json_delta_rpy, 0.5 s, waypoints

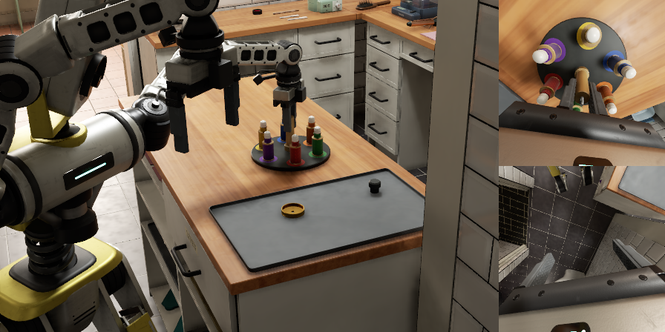R 404 5 432, 0 0 -100, 0 100 0, 110. L 36 762 91, 0 0 -100, -19 98 0, 23. Base. Camera 1071 -747 848, -56 71 -43, 80 60 -5

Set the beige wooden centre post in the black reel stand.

{"right": {"position": {"x": 0.0, "y": 0.1, "z": 0.0}}, "left": {"position": {"x": 0.0, "y": 0.0, "z": -0.8}, "rotation": {"roll": 0.0, "pitch": 0.0, "yaw": -60.4}, "grip": 0.00}}
